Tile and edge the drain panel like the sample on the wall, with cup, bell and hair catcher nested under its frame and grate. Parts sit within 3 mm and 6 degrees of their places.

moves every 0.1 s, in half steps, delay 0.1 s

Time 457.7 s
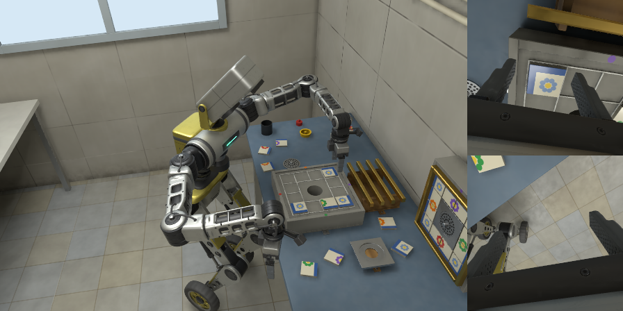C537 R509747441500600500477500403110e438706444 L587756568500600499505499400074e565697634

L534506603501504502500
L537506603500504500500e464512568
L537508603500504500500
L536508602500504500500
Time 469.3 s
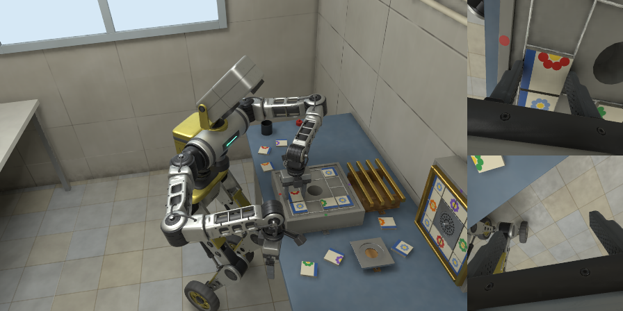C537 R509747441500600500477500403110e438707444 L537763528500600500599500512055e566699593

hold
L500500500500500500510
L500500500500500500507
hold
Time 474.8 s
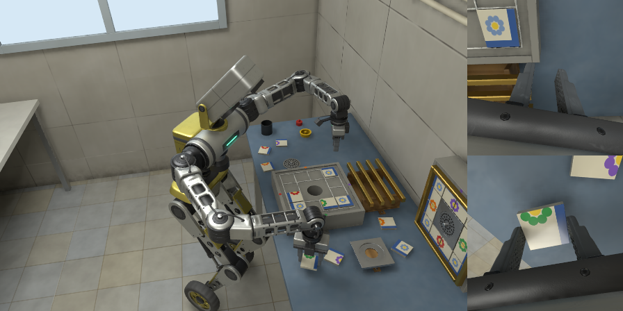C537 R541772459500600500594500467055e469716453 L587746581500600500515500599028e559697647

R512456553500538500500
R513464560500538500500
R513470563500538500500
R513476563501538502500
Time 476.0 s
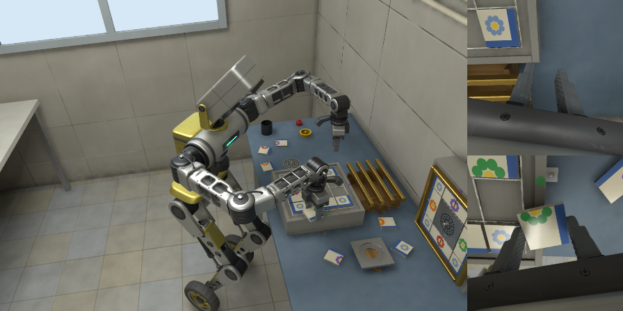C537 R550757501500600500535500406055e486709465 L587746581500600500515500599028e559697647

R514502565500536500500
R511506552500526500500
R506508534500512500500
R503506516500504500500
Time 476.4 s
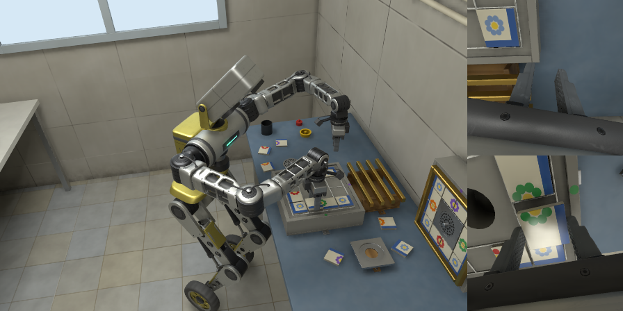C537 R553757513500600500513500401055e493710472 L587746581500600500515500599028e559697647

hold
hold
hold
R501508502
R503518503
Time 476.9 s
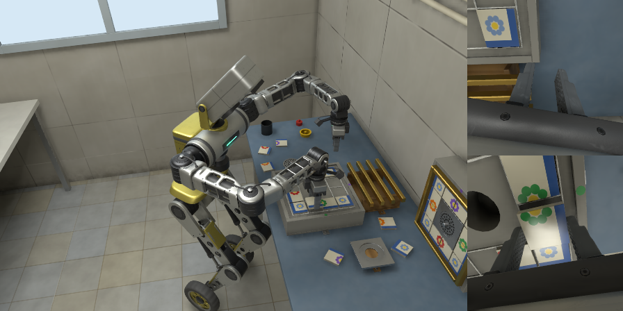C537 R553758514500600500512500401055e494710474 L587746581500600500515500599028e559697647

R501522502
R500518500
R500514500
R500508500
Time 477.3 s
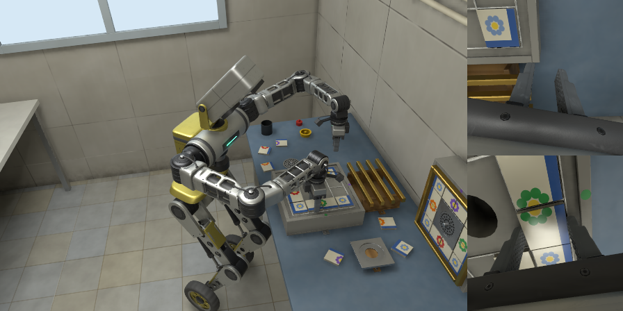C537 R554763515500600500512500401055e494713474 L587746581500600500515500599028e559697648

R500504500
hold
hold
R500502500500502500510
R500502500500502500507
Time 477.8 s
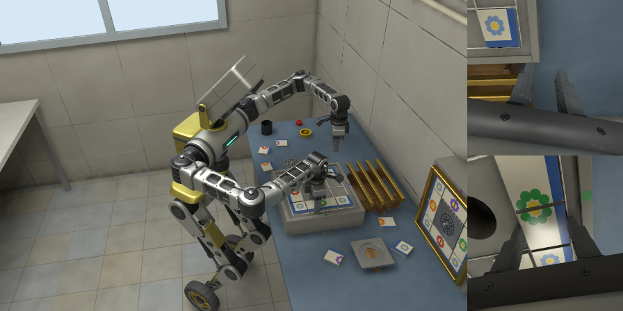C537 R554763515500600500512500401057e494713474 L587746581500600500515500599028e559697648

hold
hold
R499490498e497488497 L503498495500494500500
R495472494 L511492485500482500500
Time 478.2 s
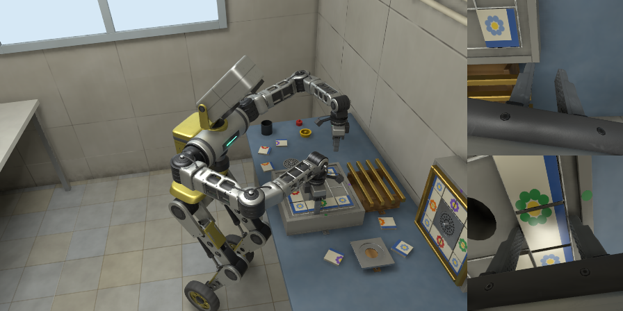C537 R554763515500600500511500401062e494713474 L587746581500600500514500599028e559697648

R479460479 L517492477500474500500
R455458457 L519496476500468500500
R436460439500500500512 L520498474500464500500
R425468430 L520500474500462500500
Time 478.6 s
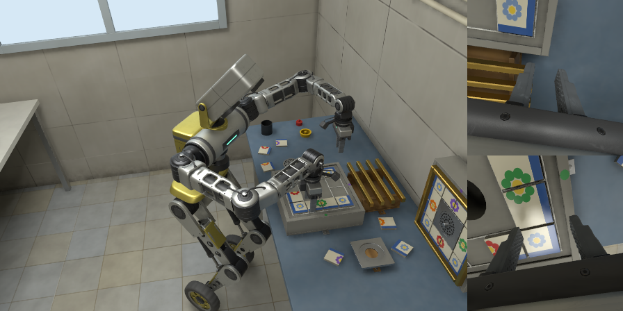C537 R547755508500600500511500401062e490709468 L591744576499600500493500600028e561695643

R424476426e419490435 L520502474500464500500
R421480425e417492442 L520502474500464500500
R421482425e413494449 L520502474500464500500
R420486424e408494456 L520504474500464497500
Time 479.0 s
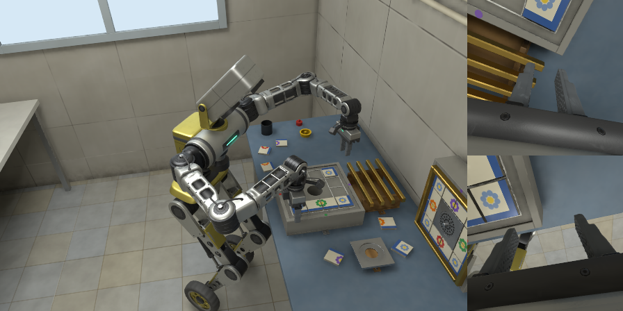C537 R528749490501600500511500401074e467707452 L596745570499600500462500593028e564694635

R420488424 L520506474502464499500
R420488424 L520504474500462500500
R420490424 L520506474500462500500e506494471
R421492425 L520506474499464498500e506494471
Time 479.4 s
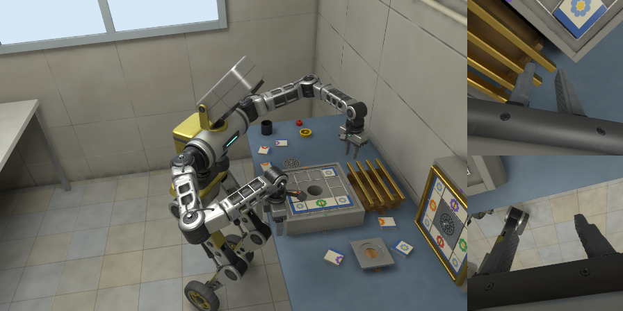C537 R510747474501600500511500401074e445707445 L600746564499600500438500578028e566694628

R421492425 L520506474499464498500e505496472
R420492424 L519508476500464500500
R420494424 L519506476500464500500
R420496427 L519508476500464500500
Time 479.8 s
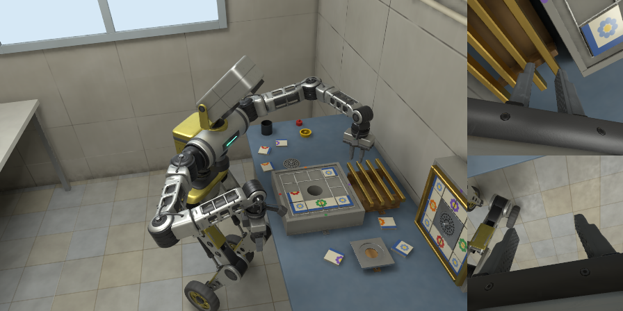C537 R492745457501600500511500401074e423708445 L604747559500600500419500558028e567694621

R425498430 L520508474500464500500
R432500435 L520510474500464500500
R445504447 L519510476500464500500
R464506465 L519512476499464498500
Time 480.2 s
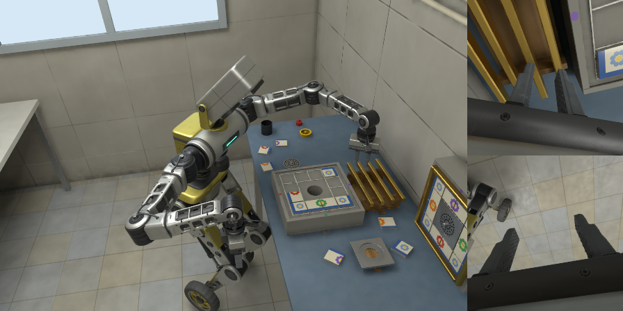C537 R477745444500600500511500401074e407708449 L608749553499600500406499534028e568695613

R481504482 L519512476500464497500
R492502491 L519512476502464499500e497500463
L517514477500464500500
L518516479500462500500
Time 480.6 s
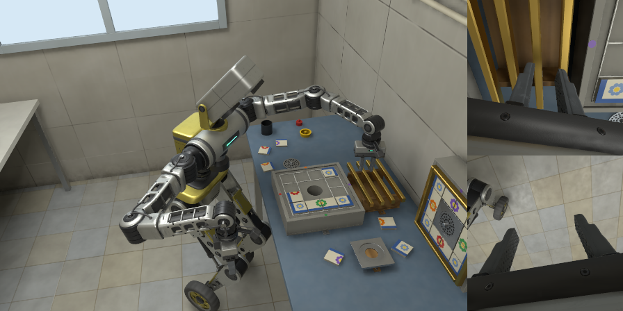C537 R475746441500600500511500401074e405709450 L612752548500600500400500506028e568696605

L515522481500468500500
R501500502 L511524485500478500500
L506520492500488500500
hold
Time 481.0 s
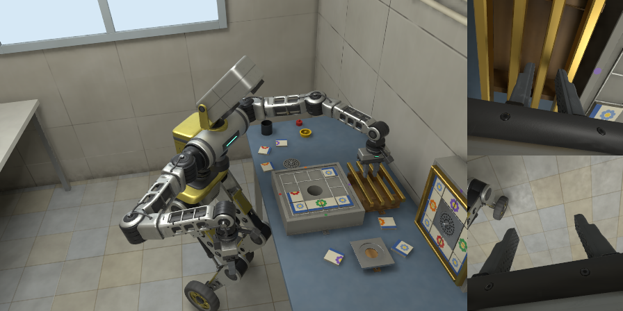C537 R475746441500600500511500401074e405709450 L615757545500600500401500488028e567700599

hold
hold
L500506497
L502514496
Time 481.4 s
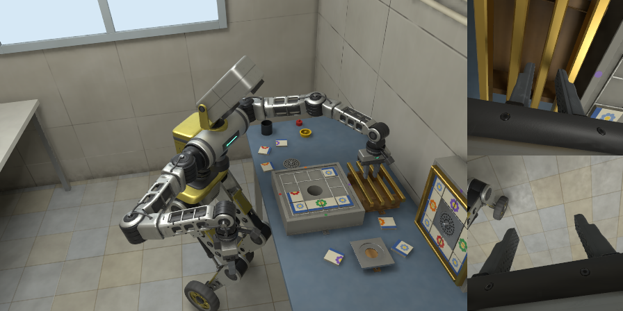C537 R475746441500600500511500401074e405709450 L615757544500600500401500488028e567700599

L502522496
L500526497
L500520500
L500510500499500498472
